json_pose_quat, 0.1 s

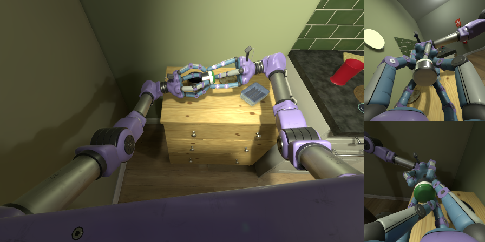R 669 -227 223, 3 98 -21, 70 -17 -69, 0, tips 0 29 160, 38 4 191, -1 40 191, -38 2 191. L 672 -180 213, -3 -98 21, -94 10 33, 67, tips 0 43 179, 42 0 179, -1 -43 179, -43 0 179. Camera 91 -8 737, 56 -6 -83, -11 -99 0
{"right": {"position": [0.669, -0.227, 0.223], "rotation": [0.576, -0.723, -0.287, -0.252], "gripper": 0.000, "thumb": [0.000, 0.029, 0.160], "index": [0.038, 0.004, 0.191], "middle": [-0.001, 0.040, 0.191], "ring": [-0.038, 0.002, 0.191]}, "left": {"position": [0.672, -0.180, 0.213], "rotation": [0.643, 0.509, -0.369, 0.437], "gripper": 0.067, "thumb": [0.000, 0.043, 0.179], "index": [0.042, 0.000, 0.179], "middle": [-0.001, -0.043, 0.179], "ring": [-0.043, 0.000, 0.179]}}

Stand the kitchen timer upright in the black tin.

{"right": {"position": [0.669, -0.227, 0.224], "rotation": [0.577, -0.722, -0.287, -0.252], "thumb": [0.000, 0.028, 0.161], "index": [0.027, 0.007, 0.188], "middle": [-0.002, 0.020, 0.186], "ring": [-0.022, 0.006, 0.187]}, "left": {"position": [0.672, -0.180, 0.212], "gripper": 0.078, "thumb": [0.000, 0.049, 0.179], "index": [0.048, 0.000, 0.179], "middle": [0.000, -0.049, 0.179], "ring": [-0.048, 0.000, 0.179]}}
